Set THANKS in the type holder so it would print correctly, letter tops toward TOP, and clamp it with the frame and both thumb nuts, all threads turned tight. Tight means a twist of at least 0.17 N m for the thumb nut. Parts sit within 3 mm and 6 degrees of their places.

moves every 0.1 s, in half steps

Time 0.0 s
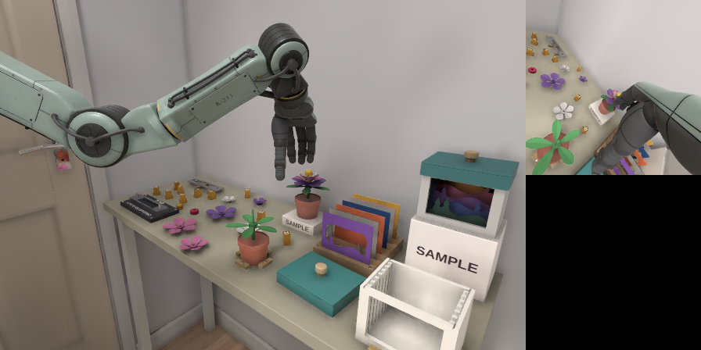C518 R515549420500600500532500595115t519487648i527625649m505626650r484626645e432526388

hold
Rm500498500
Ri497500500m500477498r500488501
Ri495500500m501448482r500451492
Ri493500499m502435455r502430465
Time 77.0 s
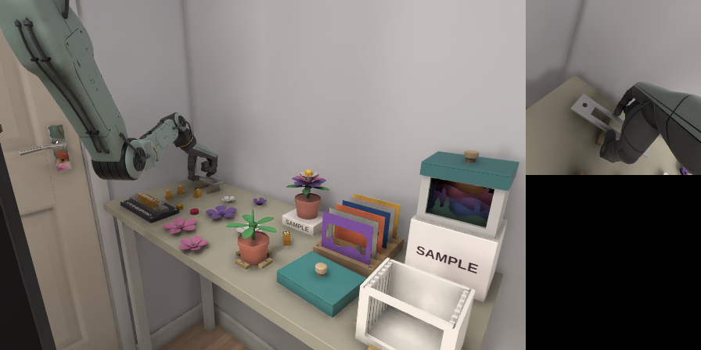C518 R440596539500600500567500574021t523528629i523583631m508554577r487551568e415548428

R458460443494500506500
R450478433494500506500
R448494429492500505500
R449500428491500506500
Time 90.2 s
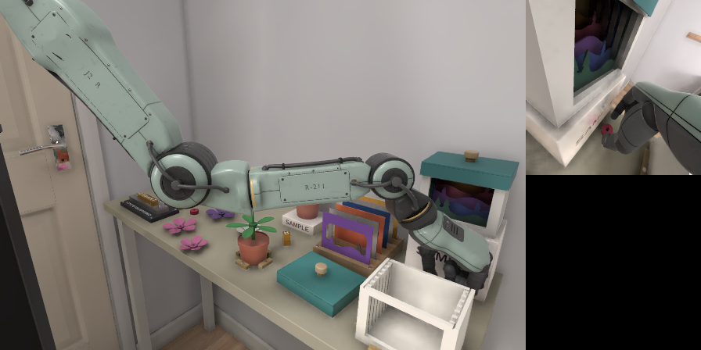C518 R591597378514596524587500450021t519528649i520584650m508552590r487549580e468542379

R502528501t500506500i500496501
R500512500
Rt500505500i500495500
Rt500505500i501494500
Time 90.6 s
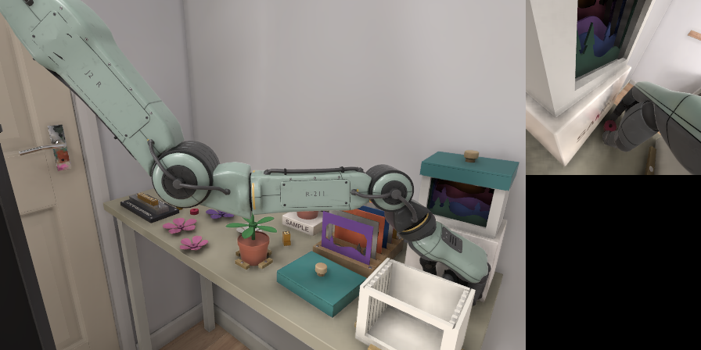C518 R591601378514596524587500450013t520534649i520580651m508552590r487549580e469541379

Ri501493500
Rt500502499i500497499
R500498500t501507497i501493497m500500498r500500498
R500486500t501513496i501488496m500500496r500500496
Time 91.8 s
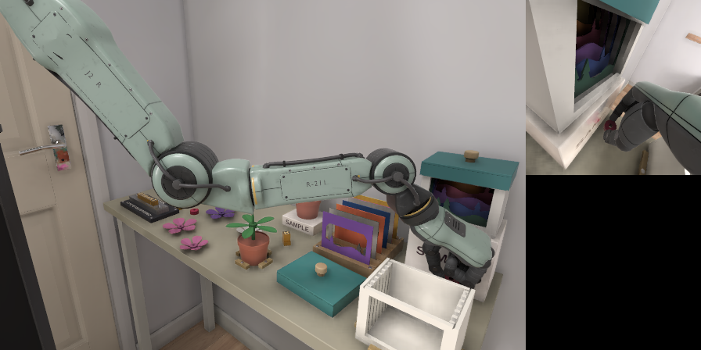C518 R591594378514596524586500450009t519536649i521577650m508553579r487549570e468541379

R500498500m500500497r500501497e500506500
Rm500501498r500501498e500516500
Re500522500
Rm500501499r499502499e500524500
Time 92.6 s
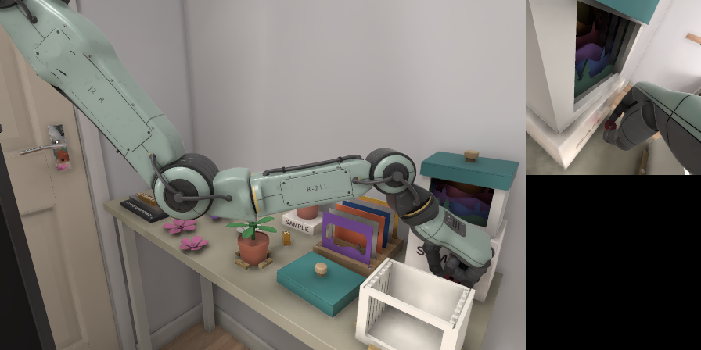C518 R591594378514596524586500450010t520536649i521577650m508554576r486552567e469547379

hold
R499472502
R496442502
R486414508
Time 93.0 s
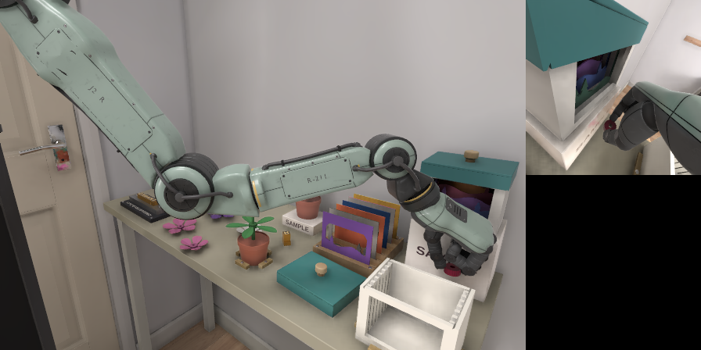C518 R590585379514596524586500450010t520537649i521577650m508554576r486552567e469547379

R473400516
R454404528
R433422538
R412450549
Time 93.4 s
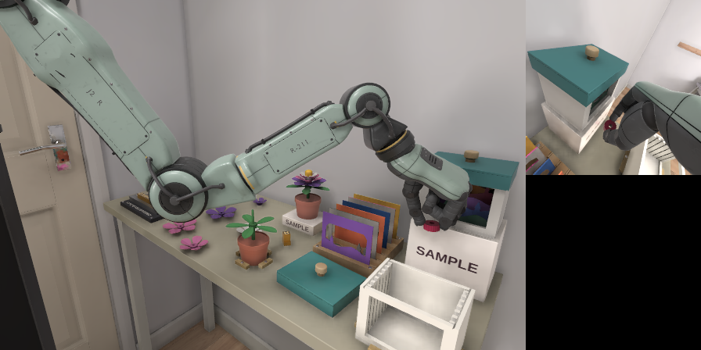C518 R578565386515596524586499450010t520537649i521577650m508554576r486552567e465549382

R402476554
R397494558
R396500560
R396502560
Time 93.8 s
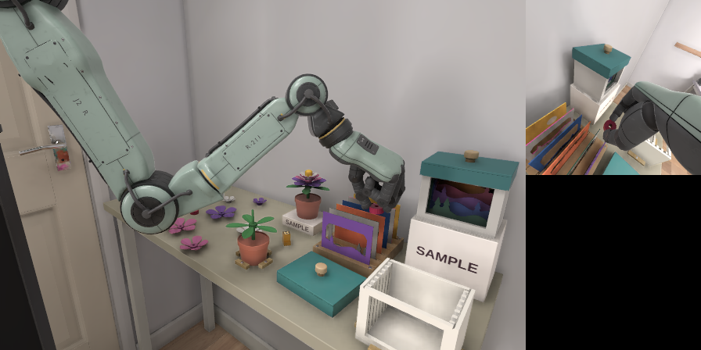C518 R556563398515596524586499450010t520537649i521577650m508554576r486552567e450557386

R397502558
R397504558501496503500
R394506559501494503500
R397506558501492503500
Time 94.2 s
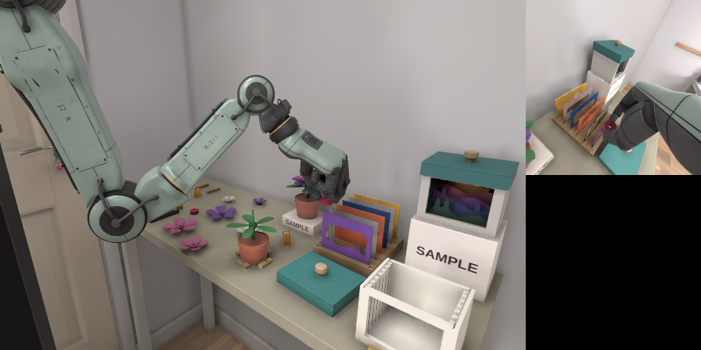C518 R533564411515596524588499452010t520537649i521577650m508554576r486552567e432562388

R397508558501490503500
R397510558501486503500
R397512558501482503500
R398514556501480503500
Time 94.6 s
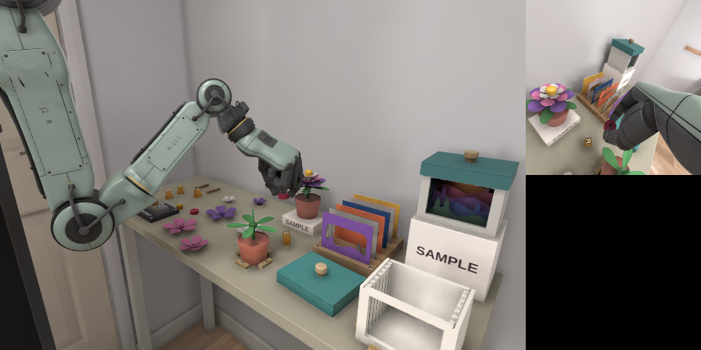C518 R510566424512596525592499462010t520537649i521577650m508554576r486552567e416565384

R397514558501478503500
R399516559502474501500
R400518558502470501500
R400520558501466503500
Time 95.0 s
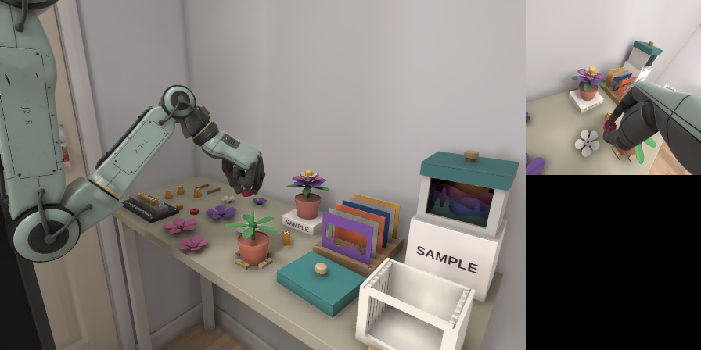C518 R487569437507596527598499481010t520537649i521577650m508554576r486552567e403564374

R400522558501464503500
R401524556502462501500
R401524556501460503500
R401526556501456503500
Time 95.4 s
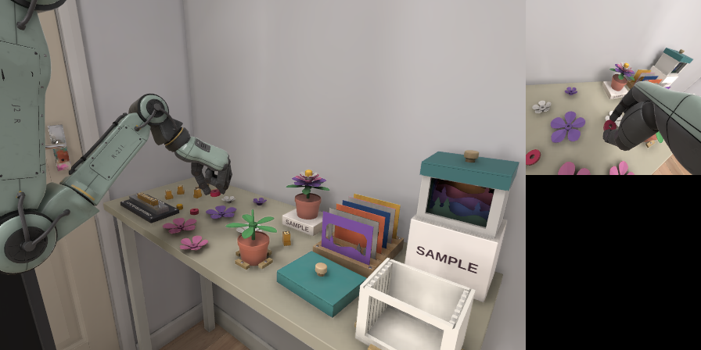C518 R465574449498596527600499510010t520537649i521577650m508554576r486552567e399562362

R403526557503454502500
R403528557502454504500
R402528559501454503500
R402528559502454501500
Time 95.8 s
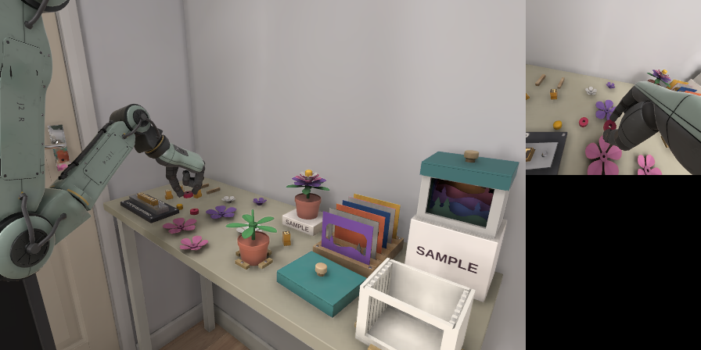C518 R443580462489596525590499543010t520537649i521577650m508554576r486552567e403561355

R403528557501454503500
R404530555501454503500
R409530554501456503500
R432530540501468503500
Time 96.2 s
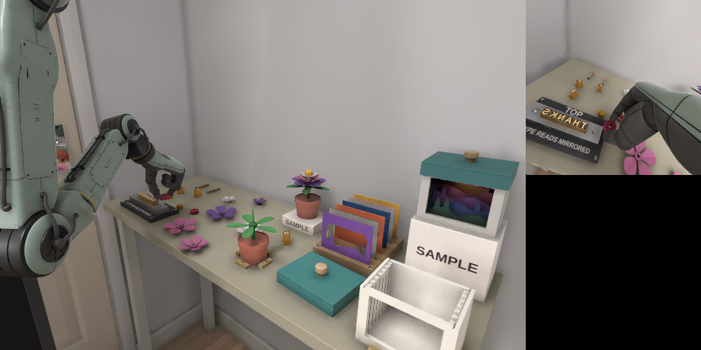C518 R423586473482596519572500569010t520537649i521577650m508554576r486552567e409562357

R456528524503480502500
R478518512503490502500
hold
hold
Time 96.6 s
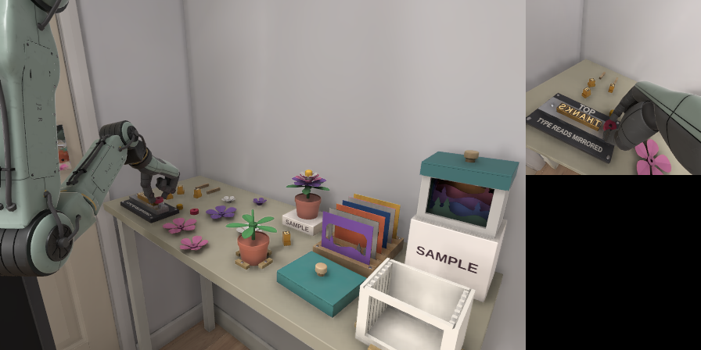C518 R419589475480596519568499574010t520537649i521577650m508554576r486552567e410562357

hold
hold
R499506502500498500500
R501510503497498501500
R502512501
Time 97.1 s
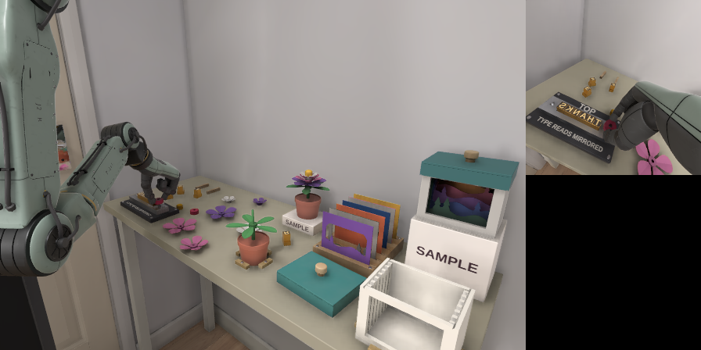C518 R419590476479596518567500574010t520537649i521577650m508554576r486552567e410562358

R500512500
R500510500
R500506500
R500506500
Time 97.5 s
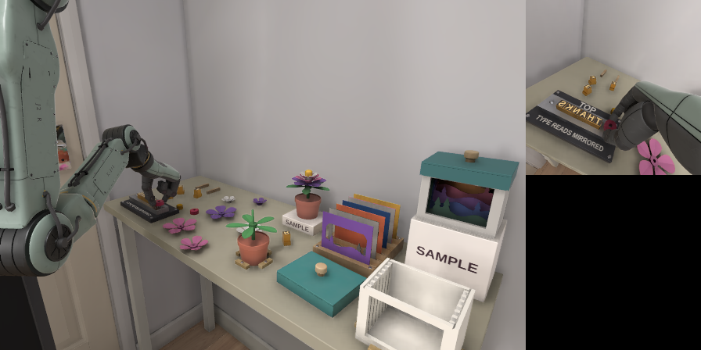C518 R419592476479596518567501574010t520536649i521577650m508554576r486552567e410562357

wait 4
Rt501507498i501494499
Rt500501500i500499500
Rt500499500i500501500
hold
Rt500499500i500501500
Ri500501500
Rt500495500i499505500m500500501r500500501
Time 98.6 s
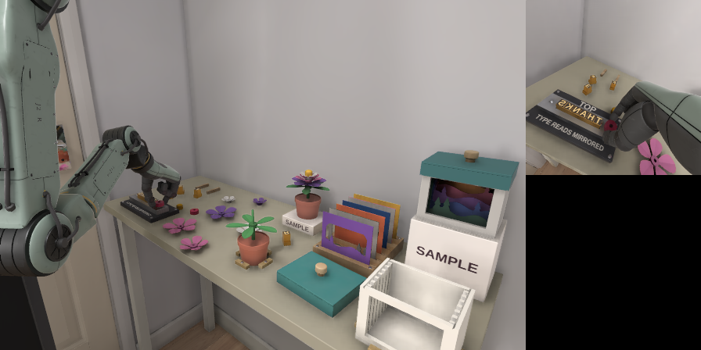C518 R419593476479596518567501574013t520534649i521579650m508554576r486552567e410562357

Rt500492500i499506500m500499506r500498505
Rt500494500i499504500m500498509r500499506
Rt500498500i500501500m500498509r500499506
Rm500500506r501499506
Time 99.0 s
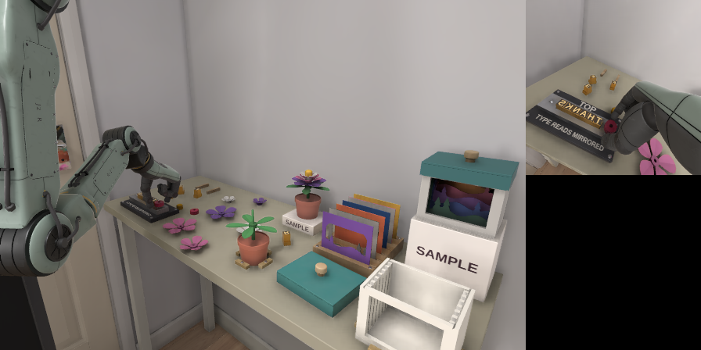C518 R419593476479596518567501574022t520527649i520584650m508552584r486551573e410562357

Rm500500503r501498505
Rm500500503r501498504
R500498500m500500503
R500496500
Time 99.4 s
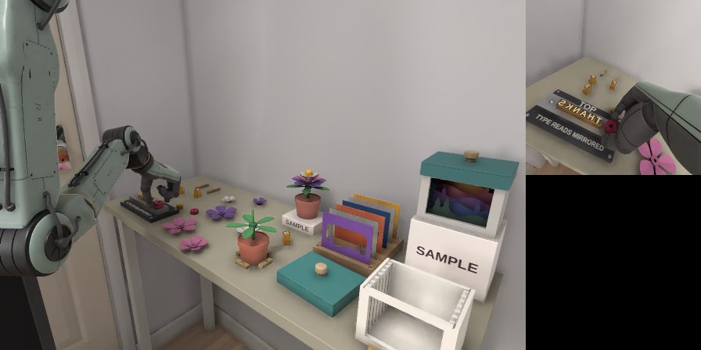C518 R419593476479596518567501574021t520528649i520584650m508552589r487548579e410562357

R500494500r500500501
R500490500
R500484500
R500484500
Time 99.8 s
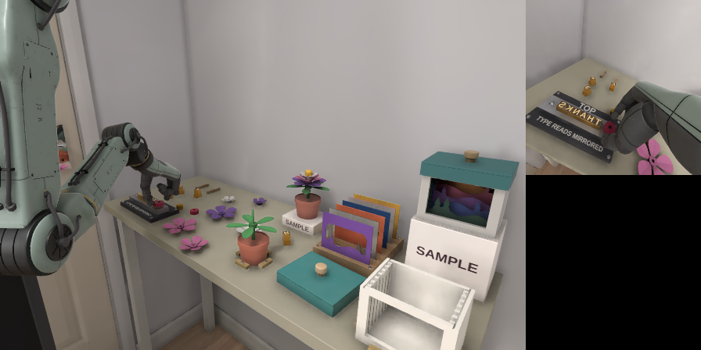C518 R419590476479596518567501574021t520528649i520584650m508552590r487548580e410562358

hold
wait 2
Rt500499500i500502501
Rt500491501i499512502
Rt500476502i499526502
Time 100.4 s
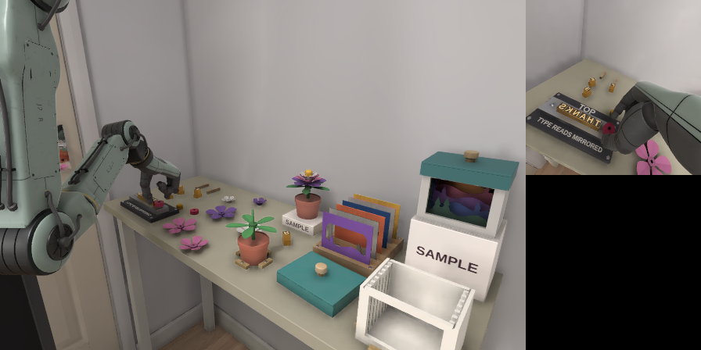C518 R419589476479596518567501574025t520526649i520588651m508552590r487548580e410562358

Rt500469500i500530499
Rt500468497i501528496
Ri501515496
hold
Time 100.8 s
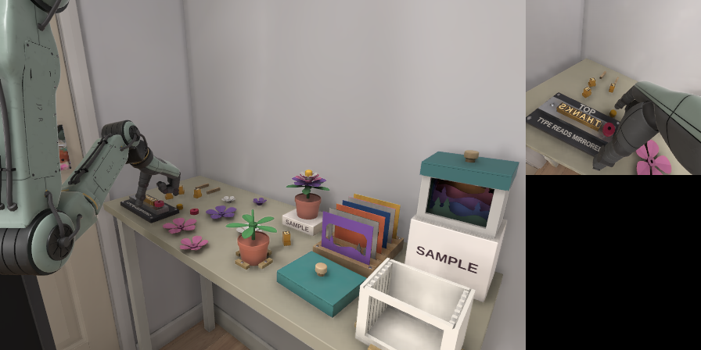C518 R419589476479596518567501574077t520490648i520620650m508552590r487548580e410562358

hold
hold
R500500500499500497500t500501500i499500500
R499500502496500495500t500504501i500496500
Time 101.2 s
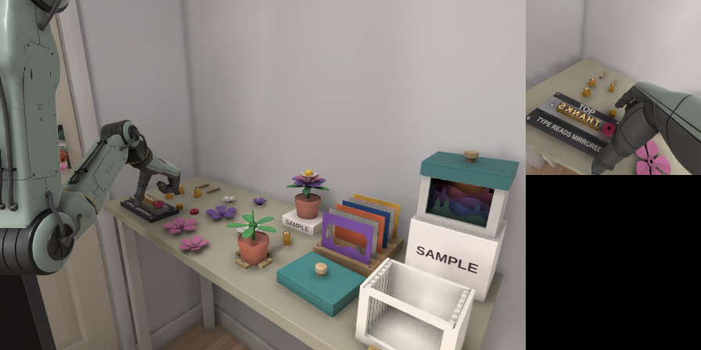C518 R419590476480597517567500574079t520488648i520621650m508552590r487548580e410562358

R499500502496500495500t500507501i500493500
R500500500494500494500t500509501i500491500
R498500499494500494500t500510500i500491500
R499498502494500494500t500511500i500490500
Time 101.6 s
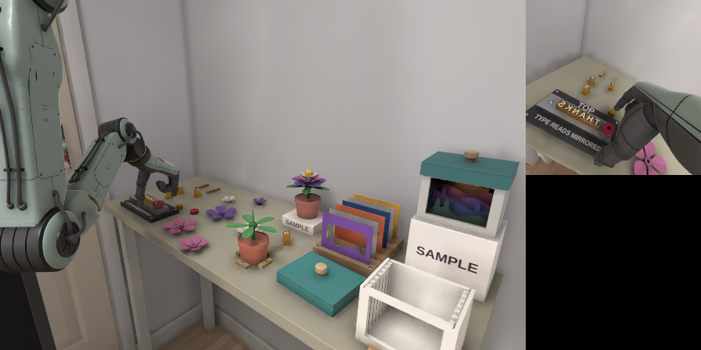C518 R419590476485598514567500574062t520499649i520609650m508552590r487548580e411563361

R499500502493500493500t500511500i500489497
R499500502492500490500t500510499i500489491
R499500502492500490500t500510495i501490486
R499500502491500492500t501511487i502491484
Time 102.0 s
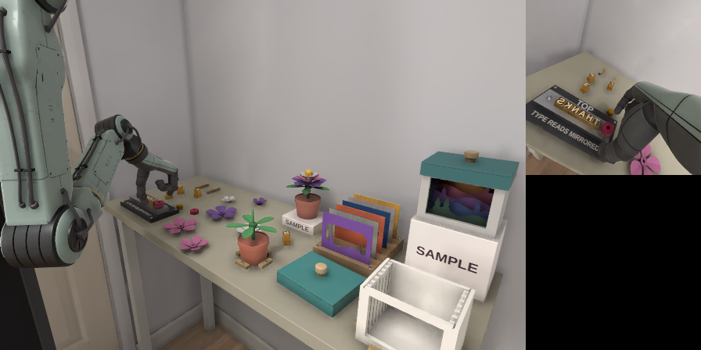C518 R419590476491599508567500574041t520513646i521594638m508552590r487548580e412564365

R499500502491500492500t502511482i502491489
R499500502492500490500t501508485
R497502501493500493500t501506492
R498504499494500494500t500504497i500496500
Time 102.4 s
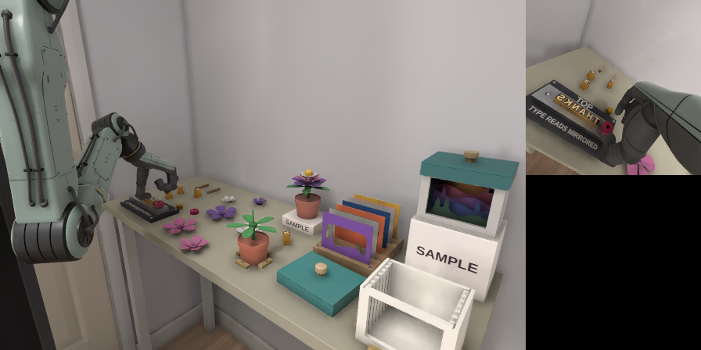C518 R419590476497600502567500574026t522524629i522586630m508552590r487548580e412564369

R500506500496498495500
R500506500498500496500i500498500
R500506500498500499500t500502500
R500506500t500501500i500499500
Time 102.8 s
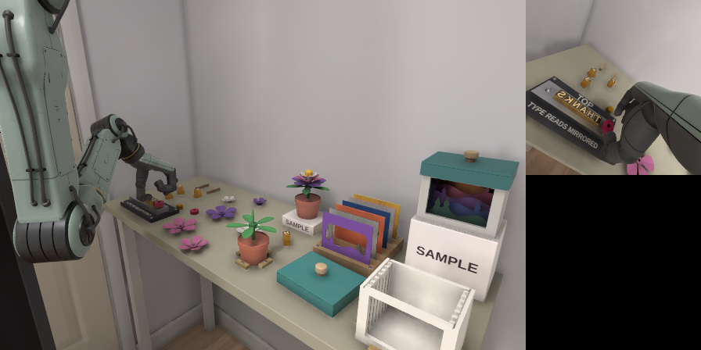C518 R419591476500600500567500574022t522526629i523584630m508552590r487548580e412564370

Rt501503500i501496499m500500498r500500498
R500502500i500500499m499500500r499500500
Rt500502500i500501500
Rr500500501
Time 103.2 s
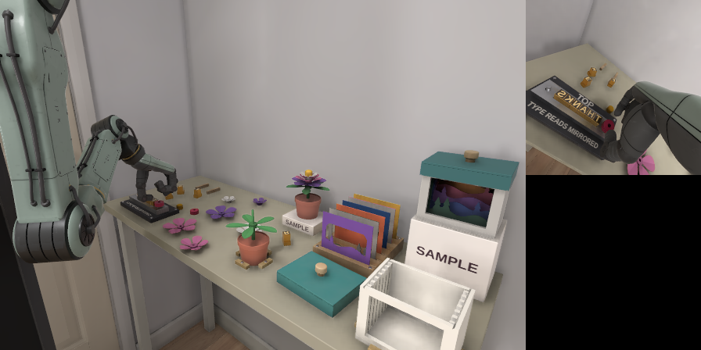C518 R419592476499600500567500574020t522529629i523583630m507552589r486548580e412564370

hold
hold
R500512500
R500526500
R500528500
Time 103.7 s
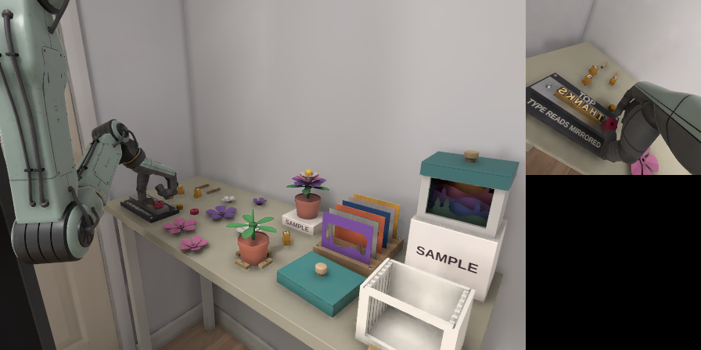C518 R419595476499600500567501574020t522529629i523583630m507552590r487548580e412564369

R500522500
R495514504
R490508505
R484502495
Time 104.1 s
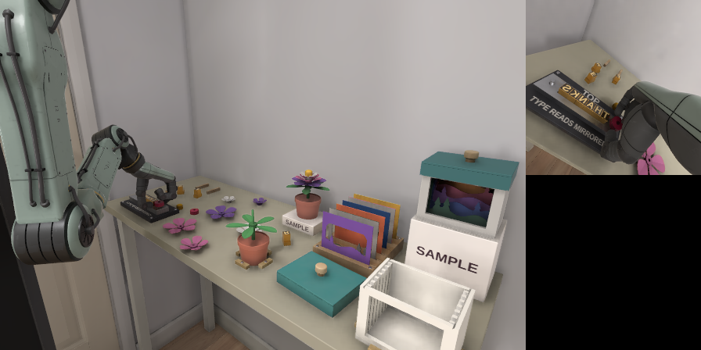C518 R417598476500600500567500574020t522529629i523583630m507552590r487548580e413564369

R483500482
R490500475
R499502468498500499500
R508502460i500493498
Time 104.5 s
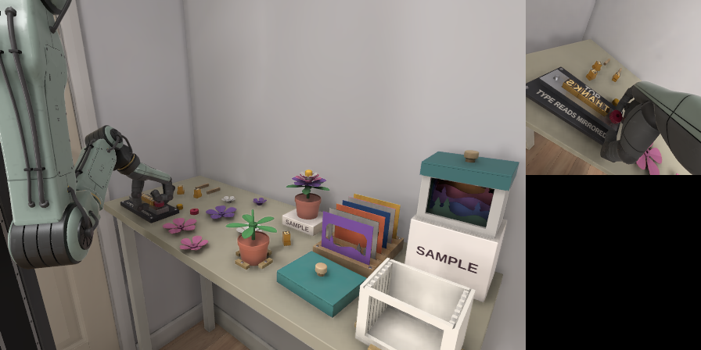C518 R416598472500600500567500574025t522529629i522594632m507552590r487548580e414564365

R522502462i501488498
R542502501i502485497
R562500548i501490497
R540500556i500499500
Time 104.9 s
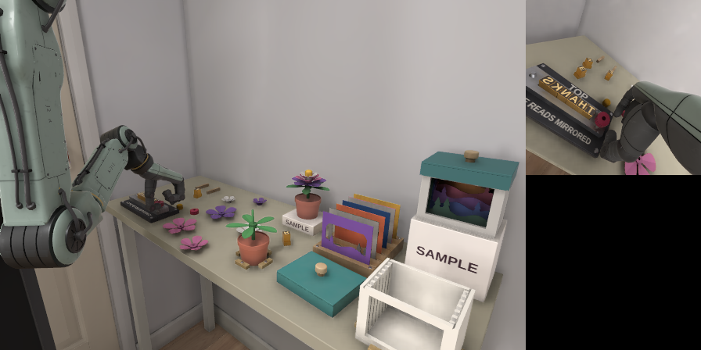C518 R426598475500600499567501574017t522529629i523579629m507552589r487548580e411564365

R492502535i499503501
R462500516i499504501
R454496513t505500501
R456498506t507501500
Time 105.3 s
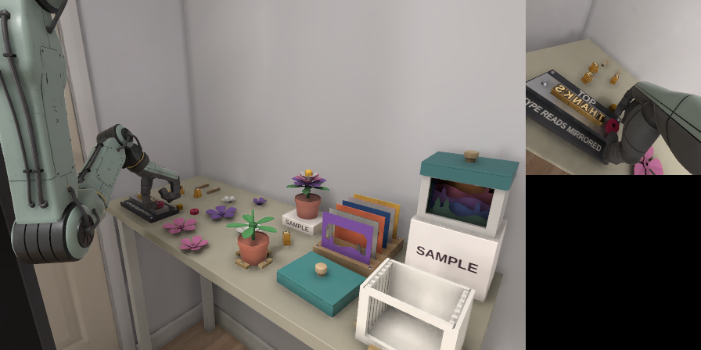C518 R419598478500600500566500575021t520528630i523583630m507552590r487548580e412564370

R464500487t507502499
R478502467t503501499
R494500461t501500500
R507500459t499500500
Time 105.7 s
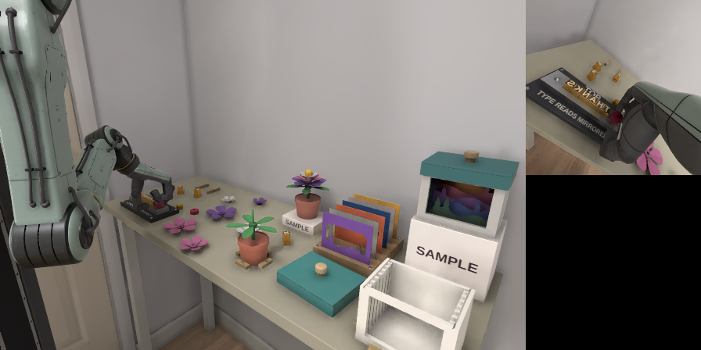C518 R416598472500600500567500575024t524529629i521594632m507552590r487548580e414564366

R515502457i501490498
R531504484i502486497
R555502532i502488497
R556500557i501496499
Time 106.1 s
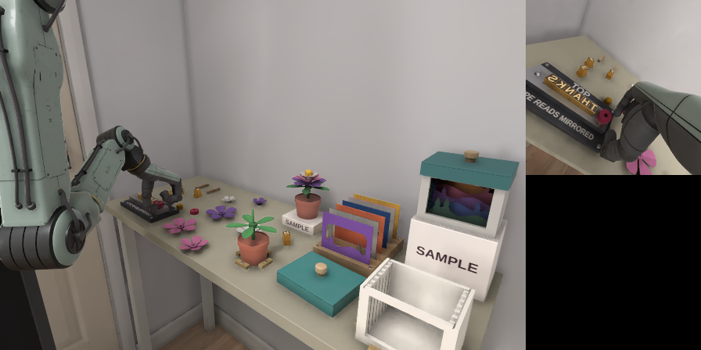C518 R425598473500600500567501574018t523529629i523580629m507552590r487548580e412563364

R513500544i500502501
R469500523
R454498513i499503501
R452498508t506499501
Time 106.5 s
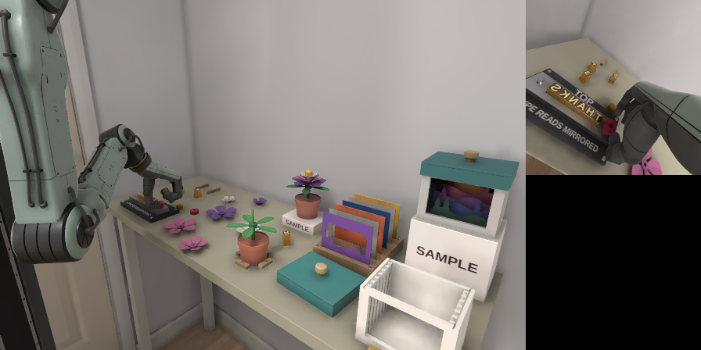C518 R421598477500600500566501575020t517528629i523583630m507552590r487548580e412564370

R458500495
R471502475t506500499
R487500464t502500500
R501500461
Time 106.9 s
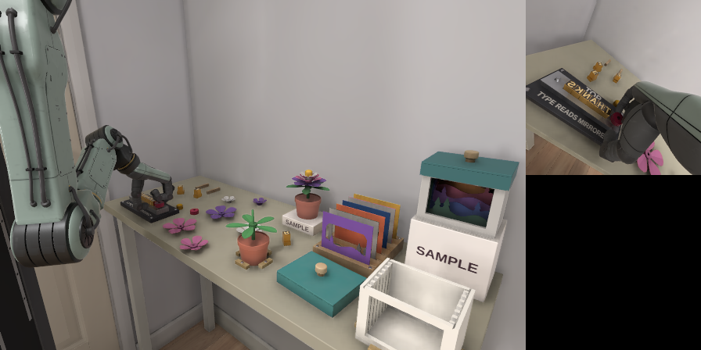C518 R416598473500600500567500575024t524529629i522592632m507552590r487548580e414564366

R512502458t499500500i501493498
R525504468i502488497
R545502512i502486497
R563500554
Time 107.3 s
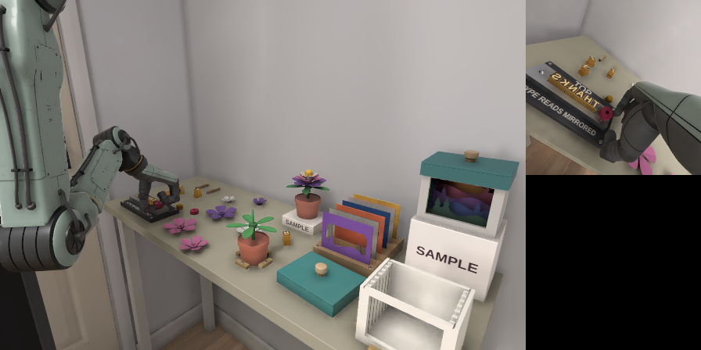C518 R424598472500600500567500575019t523528629i523581630m507552590r487548580e413563362

R532500554i499500500
R484500530i499503501
R458500514
R454498513t505501500
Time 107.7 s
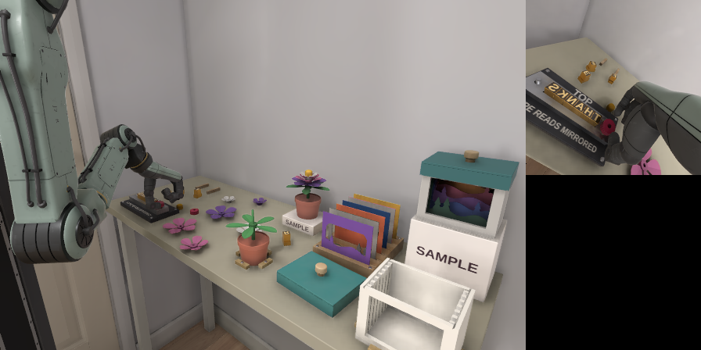C518 R421598477500600499566501575021t517528629i523583630m507552590r487548580e412564370

R456500503t507502500i500501500
R467502481t506502499
R482500465t502501500
R497498460t500499500
